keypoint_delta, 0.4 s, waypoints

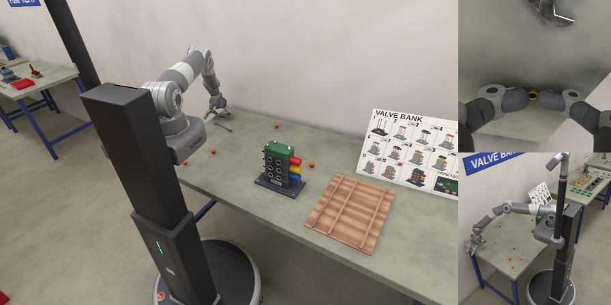R -149 860 1601, 10 96 26, -93 0 37, 6, tips 0 -18 157, 30 119 162, 0 12 159, -30 116 164. Base. Camera 860, -7 59 81, 99 12 0

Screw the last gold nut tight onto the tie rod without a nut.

R499488497494501502505501497t500503499i500488509m500495498r500493504
